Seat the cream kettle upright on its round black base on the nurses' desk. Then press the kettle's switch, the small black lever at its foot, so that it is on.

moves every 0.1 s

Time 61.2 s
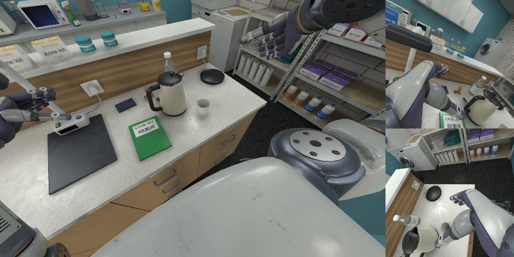C553 R545541356437558552576533556096t515488623i521606624m504606625r487607622l472604602e625538288 L404566320562537569568517429096t515512623i521394624m504394625r487393622l472396602e404622225 E466554

Lt504500500i500501500m500501500r500501500l500501500
Lt522486500m500515500r500511501l500512506
Lt522477501i501515503m500519501r499519503l498516507
Lt517476500i502520504m499515502r497520502l496517506
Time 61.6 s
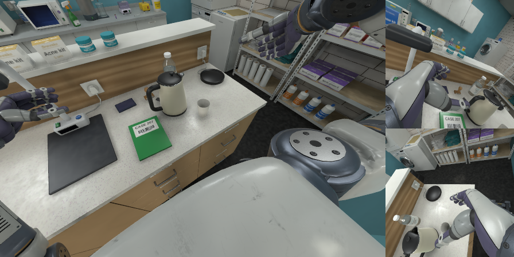C553 R545541356437558552576533556096t515488623i521606624m504606625r487607622l472604602e625538288 L404566320562537569568517429082t533500624i521399625m504407626r487404623l471406607e404622225 E466554

Lt509482498i503520503m499519498r497519500l497518505
Lt507490498i501520501m500519497r499519499l499518503
Lt506496498i499520499m501518496r501519497l501517501
Lt507499499i498519498m501517494r502518496l501510500
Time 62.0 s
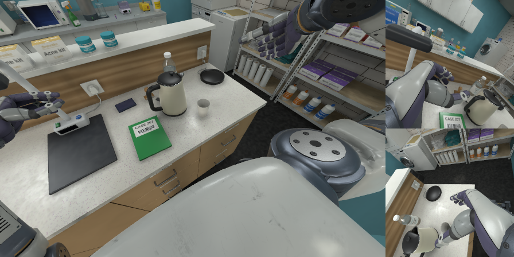C553 R545541356437558552576533556096t515488623i521606624m504606625r487607622l472604602e625538288 L404566320562537569568517429037t544482622i523430628m504431623r485432622l469431612e404622225 E466554

Lt508500498i498519496m501517493r503517494l502507499
Lt510499497i498518495m501516492r503516493l503506499
Lt512499496i499517494m501515491r502516492
Lt512499495i499512494m500513491r502515491l502504498
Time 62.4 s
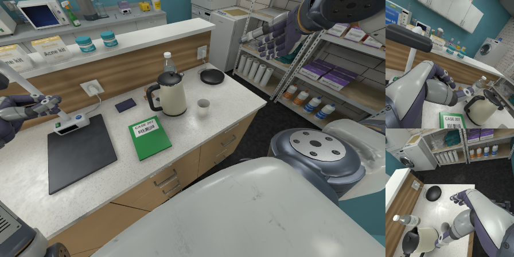C553 R545541356437558552576533556096t515488623i521606624m504606625r487607622l472604602e625538288 L404566320562537569568517429017t555482619i521450623m505450614r488450614l471437611e404622225 E466554

Lt512499495m500512492r502513490l501503498
Lt511498494i500504496m500508494r502508492
Lt511498494i500504496r501505494 B500499500
Lt510498494i500503496m500502499 B500491500
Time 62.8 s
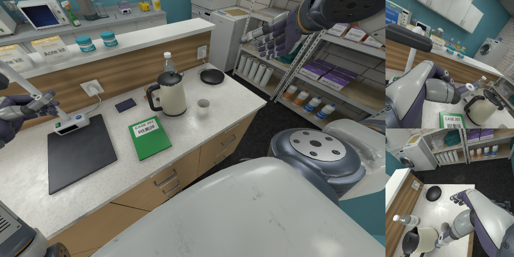C553 R545541356437558552576533556096t515488623i521606624m504606625r487607622l472604602e625538288 L404566320562537569568517429004t572479611i520459616m505462605r490464603l472440609e404622225 E466554

Lt510498494i499503496r500501498 B500478500
Lt509498493i499503495 B500464500
Lt508497493i499503495 B500452500
Lt508497493i499503495 B500444500
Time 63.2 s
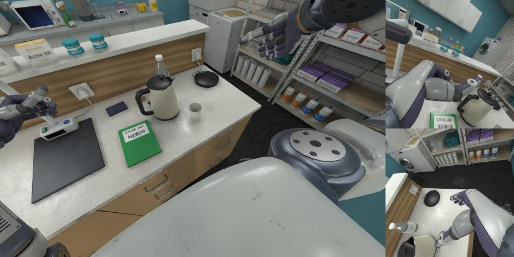C553 R545541356437558552577533555096t515488623i521606624m504606625r487607622l472604602e623538286 L404566320563537569568517429000t583476603i519463609m505462605r490465601l472440609e402622224 E466554

Lt507497494i500502497 B500440500
Lt506498495 B500441500
Lt505498495 B500446500
Lt504498496 B500454500
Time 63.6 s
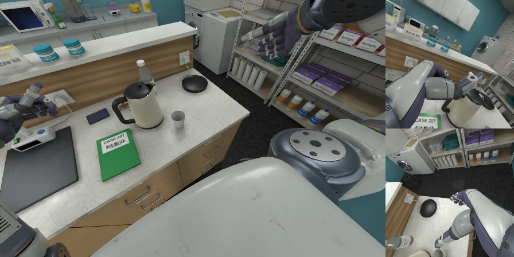C554 R545541356437558552576533556096t515488623i521606624m504606625r487607622l472604602e623538286 L404566320562537569568517429000t591474596i519465607m505462605r490465601l472440609e402622223 E466554

Lt503499497 B500465500
Lt503499498 B500480500
Lt502499498
Lt502499498
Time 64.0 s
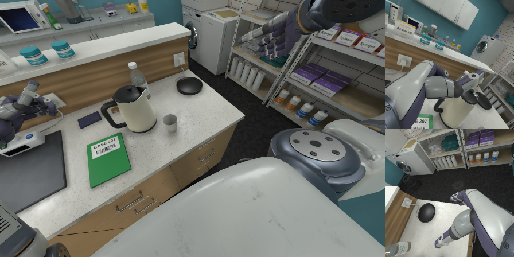C554 R545541356437558552576533556096t515488623i521606624m504606625r487607622l472604602e625538287 L404566320562538569568517429000t595472593i519465607m505462605r490465601l473440609e404622225 E466554

Lt503498496l500501500
Lt506497492l502500500
Lt508495488
Lt509493484l503499500
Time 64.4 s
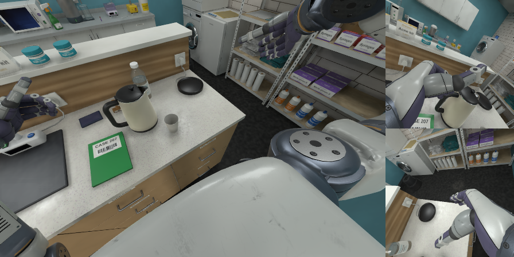C553 R545541356437558552576533556096t515488623i521606624m504606625r487607622l472604602e625538288 L404566320562537569568517429000t601469585i519465607m505462605r490465601l474440609e404622225 E466554

Lt509492482
Lt508491482
Lt506491483
Lt504493486
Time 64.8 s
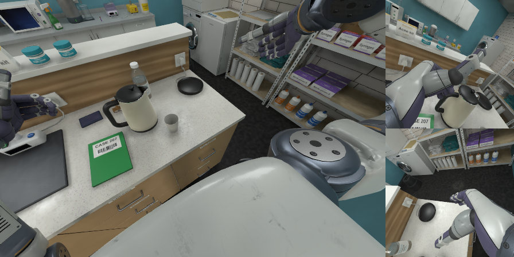C553 R545541356437558552576533556096t515488623i521606624m504606625r487607622l472604602e626538288 L404566320562537569568517429000t612457560i519465607m505462605r490465601l474439609e404622225 E466554

hold
L500502503502498503500
L499505507505496506500t500499498
L498508511507495509500
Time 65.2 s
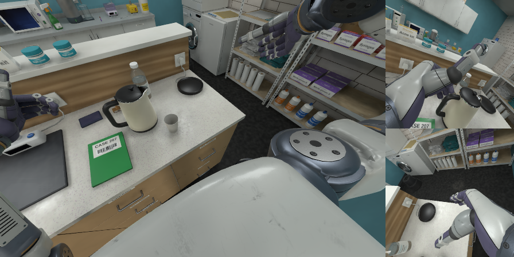C553 R545541356437558552576533556096t515488623i521606624m504606625r487607622l472604602e625538288 L404567322558537572569524432000t613454553i519465607m505463605r490465601l474439609e406623225 E466554

L498510514509494511500
L498512517510493513500
L497513518511492514500
L496513518512493514500
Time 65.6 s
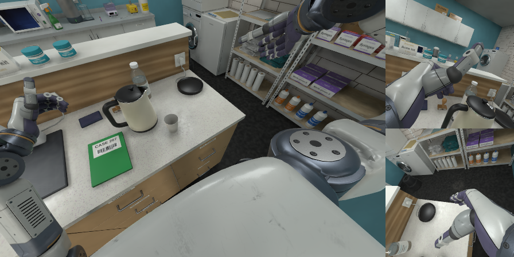C553 R545541356437558552576533556096t515488623i521606624m504606625r487607622l472604602e625538288 L402572330543535583569547444000t613453553i519465607m505463605r490465601l474439609e413628223 E466554

L495514518512494514500
L494515519512495515500
L493516520512497515500
L490518520511501514500
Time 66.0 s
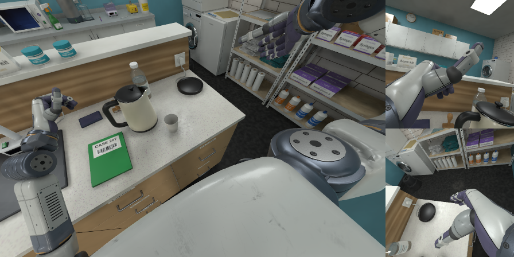C553 R545541356437558552576533556096t515488623i521606624m504606625r487607622l472604602e625538288 L399578338532528590559569457000t613453553i519465607m505463605r490465601l474439609e416630220 E466554

L487519519508505512500
L485518513504508507500
L486514506500509501500
L486511501497509496500e431429482
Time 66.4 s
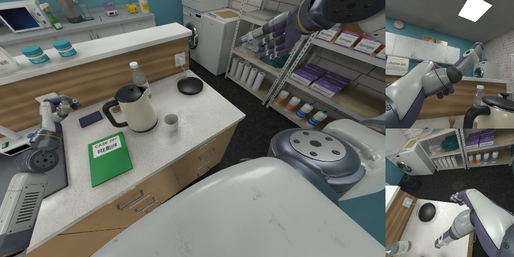C553 R545541356437558552576533556096t515488623i521606624m504606625r487607622l472604602e626538288 L395585343540527588548575455000t613453553i519465607m505463605r490465601l474439609e391613212 E466554

L489509499495509493500e444429489
L490510497494509490500e461438495
L493512496493509486500e475452499
L494513496493507484500
